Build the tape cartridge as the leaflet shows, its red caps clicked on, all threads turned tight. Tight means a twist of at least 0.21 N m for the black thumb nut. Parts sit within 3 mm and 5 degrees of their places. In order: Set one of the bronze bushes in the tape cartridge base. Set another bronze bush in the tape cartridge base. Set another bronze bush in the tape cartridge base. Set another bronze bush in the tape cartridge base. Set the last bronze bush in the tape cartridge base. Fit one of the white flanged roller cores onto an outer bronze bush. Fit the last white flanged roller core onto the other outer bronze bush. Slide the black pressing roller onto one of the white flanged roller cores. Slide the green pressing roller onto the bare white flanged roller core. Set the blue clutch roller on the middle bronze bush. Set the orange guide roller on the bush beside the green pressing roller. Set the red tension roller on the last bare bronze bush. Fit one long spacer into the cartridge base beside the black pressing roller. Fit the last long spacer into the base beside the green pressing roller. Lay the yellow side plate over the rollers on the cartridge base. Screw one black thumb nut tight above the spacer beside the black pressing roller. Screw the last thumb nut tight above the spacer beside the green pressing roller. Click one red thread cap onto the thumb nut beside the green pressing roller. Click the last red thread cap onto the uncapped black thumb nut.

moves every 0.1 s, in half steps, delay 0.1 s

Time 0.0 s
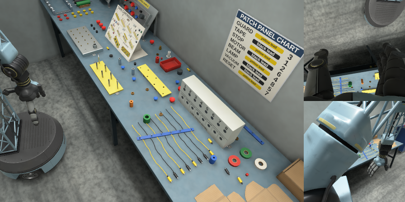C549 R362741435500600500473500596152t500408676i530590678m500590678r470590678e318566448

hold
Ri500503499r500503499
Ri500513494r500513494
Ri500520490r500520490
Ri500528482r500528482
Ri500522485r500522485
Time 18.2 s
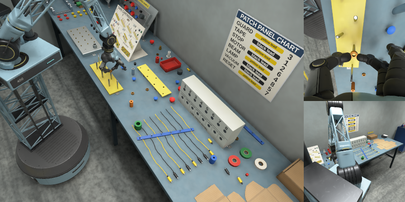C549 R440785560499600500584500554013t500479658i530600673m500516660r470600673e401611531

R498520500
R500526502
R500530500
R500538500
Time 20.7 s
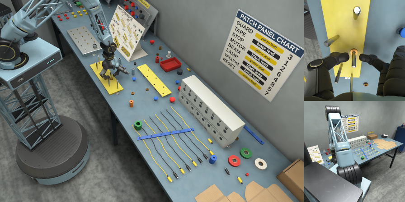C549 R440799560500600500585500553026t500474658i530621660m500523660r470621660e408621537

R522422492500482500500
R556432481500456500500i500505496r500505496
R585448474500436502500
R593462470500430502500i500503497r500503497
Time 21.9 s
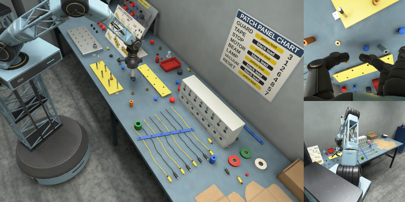C549 R481783546499600500485500599026t500474658i530625657m500523660r470625657e420630498

R585534474500434498500
R578538475502438498500
R564538481502448498500
R550534485500462498500
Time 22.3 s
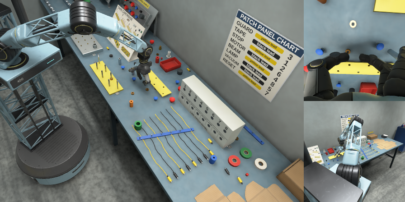C549 R499790541499600500441499581026t500474658i530625656m500523660r470625656e429646489

R530524493500476496500
hold
R500502498500498498500
hold
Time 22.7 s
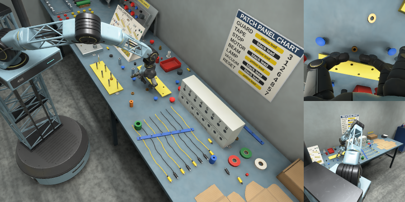C549 R506795539499600500427499568026t500474658i530625657m500523660r470625657e432655486

hold
R500510504500498500500
R500528508498494500500
R502550510
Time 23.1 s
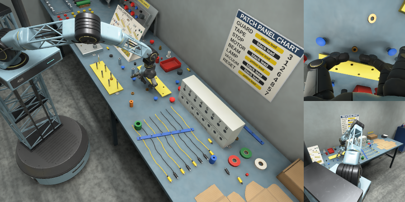C549 R506796539500600500426500568026t500474658i530625657m500523660r470625657e432655486

R502562506
R500556500
R498536498
R498516500
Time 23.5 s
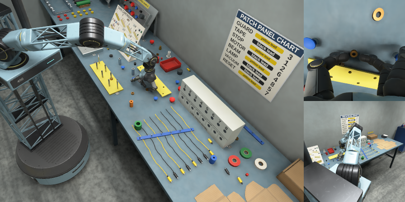C549 R506807540499600499425500566026t500474658i530625657m500523660r470625657e435663489

hold
R500502500
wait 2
R500498500t500504500m500496500
R500494502t500505500m500495500
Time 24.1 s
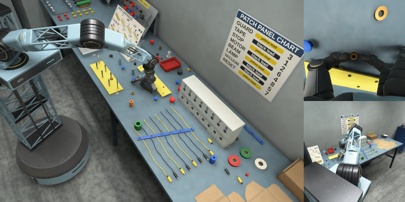C549 R506809540500600499425500566025t500474658i530625656m500523660r470625657e435665490

R500492502
Rt500504500m500495500
Rt500503500m500495500
Rt500503500m500495500
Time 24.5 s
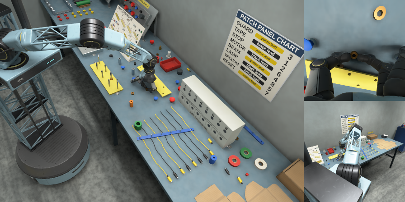C549 R506808540500600499425500566015t500479658i530625656m500517660r470625657e435664490

Rt500499499i500499501m500499499r500499501
R500496500t500501498i500495505m500496497r500495505
R500490500t500502498i500493506r500493506
R500474500t500503498i500493506m500495498r500493506
R500456498i500492506m500496499r500492506
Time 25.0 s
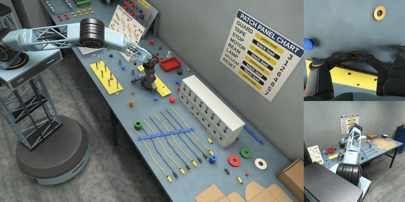C549 R506807540500600499425500566014t500479658i530622660m500516659r470622660e435663490

R500436500i500492506r500492506
R498422500i500492506r500492506
R474418508500490500500t500504499i500492505m500495498r500492505
R436428515500478500500i500493504r500493504
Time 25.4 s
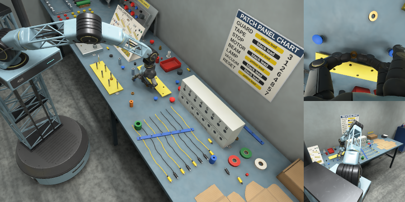C549 R506795540500600499425500566014t500479657i530612667m500516660r470612667e432655488

R404444524500466500500e464424481
R391456530500462500500i500494503r500494503
R387466530500460502500i500494503r500494503
R385470532500460502500
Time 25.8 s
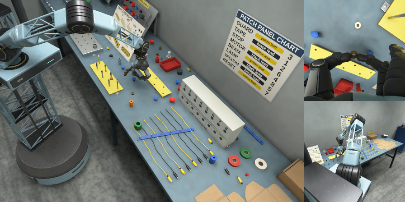C549 R492784544501600499415501552013t500479658i530605671m500516660r470605671e425639485

R383472532500460502500
R383476532500460502500
R381486530500460502500
R381496530500460502500
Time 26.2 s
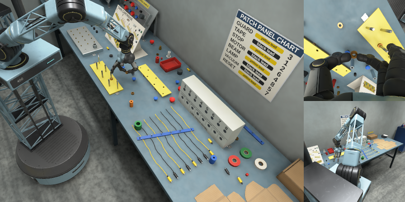C549 R466777551501600499403501523013t500479658i530600673m500516660r470600673e417626486

R381506532500460502500
R383514532500460504500e490486522
R389520528500462504500e496492526
R400526526500464502500e499496534
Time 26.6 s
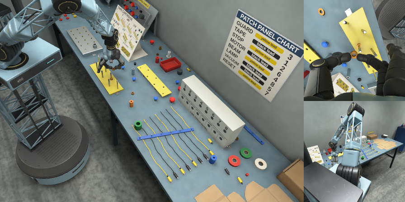C549 R442778558501600499400501494013t500479658i530600674m500516660r470600674e413620491

R416526522500472500500e503500536
R436526517500478502500e505506530
R462518507500488502500e506506518
R484508504e504504508
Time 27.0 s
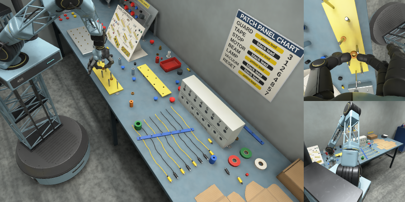C549 R424783563501600499404501473013t500479658i530600674m500516660r470600674e413619499

Re502502500
hold
hold
R500506498
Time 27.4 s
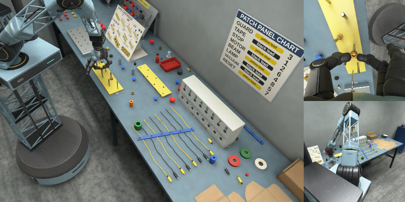C549 R422784563500600499404500471013t500479658i530600674m500516660r470600674e413620500

R500514498502498502500
R500520500
R500520500
R498522500
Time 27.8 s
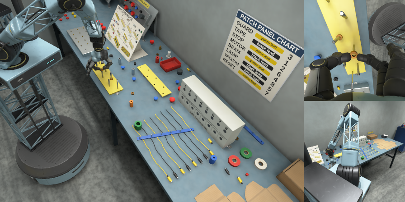C549 R422786563499600500405499470013t500479658i530600674m500516660r470600674e415622500

R498528500
R500538500
R500546500
R500552500
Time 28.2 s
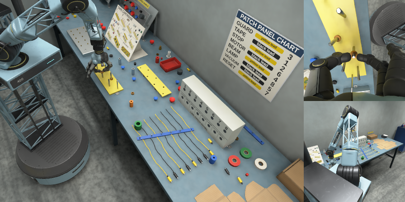C549 R422793563499600500405499470013t500479658i530600674m500516660r470600674e418626503

R500554500
R500542498
R498526500t500503499
R500512500t500501499m500497498
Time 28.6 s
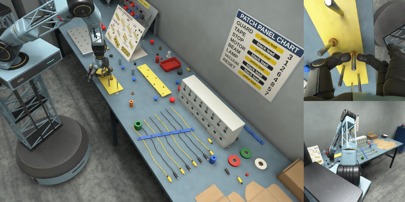C549 R422803563499600500405499470013t500479658i530600674m500516660r470600674e422633508

R500506500t500500499m500501500
Rt500499500
Rt500499500
Rt500498500m500502500
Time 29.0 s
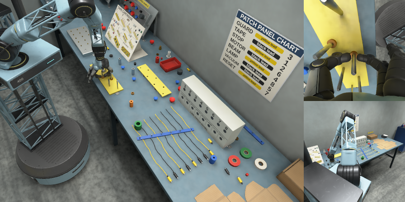C549 R422805563499600500405499470014t500479658i530600674m500517660r470600674e423634509

Rt500497500m500503500
Rt500494500i500503498m500507500r500503498
Rt500496500i500513492r500513492
Rt500498500i500518488m500504500r500518488
R500498500i500518488r500518488
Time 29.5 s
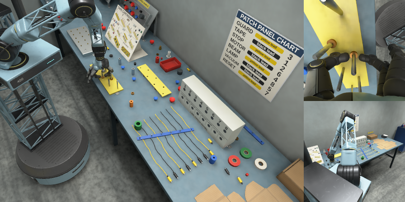C549 R422805563499600500405499470024t500474658i530603672m500522660r470603672e423634509

R500490500i500513491r500513491
R500480498i500508494r500508494
R498464498i500504497r500504497
R498448498
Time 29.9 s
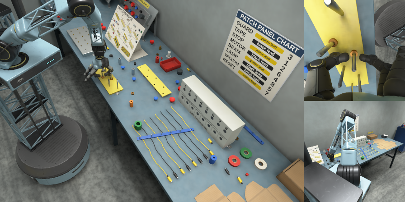C549 R422802563499600500405500470026t500474658i530623658m500523660r470623658e422633508

R500430500i500501499r500501499
R506420496500504500500
R534426481500522500500
R567442461500540500500i500503498r500503498
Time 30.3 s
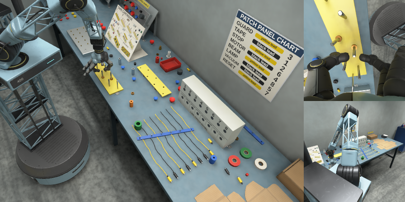C549 R423790563500600500404500471026t500474658i530623659m500523660r470623659e416623502

R591466446500552502500
R599484442500558502500i500502498r500502498
R599492442500560500500i500501499r500501499
R599494444500560500500
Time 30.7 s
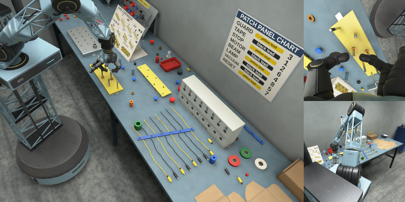C549 R441781552499600500401499510026t500474658i530625657m500524660r470625657e412619491

R597496442500558500500e509518464
R599504442498558500500e515524470
R595520444498556498500
R589540448500554498500
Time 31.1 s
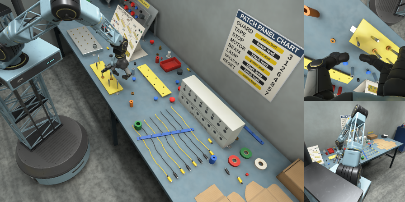C549 R459781541499600500411499546026t500474658i530625657m500524660r470625657e414623483

R579550453500548498500
R567554459500540498500
R549548473498530498500
R532540481498520498500
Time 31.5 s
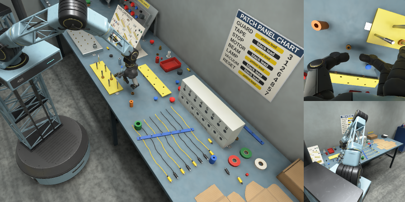C549 R475790531499600501432499574026t500474658i530625657m500524660r470625657e420633481

R516522492
R504508496500502498500
hold
hold
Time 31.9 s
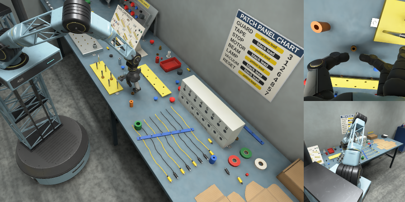C549 R480796529500600500440500580026t500474658i530625657m500524660r470625657e423638482

hold
hold
R500502500500514500500
R502508500500526500500
R502522500500524500500
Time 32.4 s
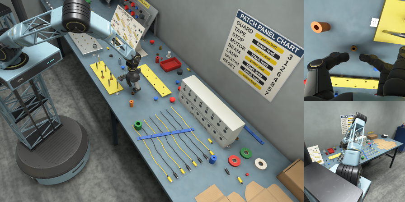C549 R480796529500600500442500581026t500474658i530625657m500524660r470625657e423637483

R502538500500514500500
R500552500500506500500
R500558500
R498546500
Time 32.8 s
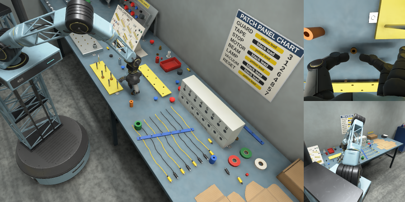C549 R480803529500600500453500588026t500474658i530625657m500524660r470625657e426642486

R498528500
R500510500
hold
hold
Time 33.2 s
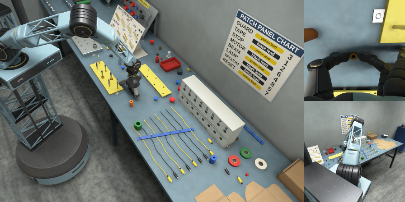C549 R480809529500600500453500588026t500474658i530625657m500523660r470625657e428646487

R500498500t500503500m500497500
R502492500t500504500m500496500
Rt500504500m500495500
Rt500504500m500496500
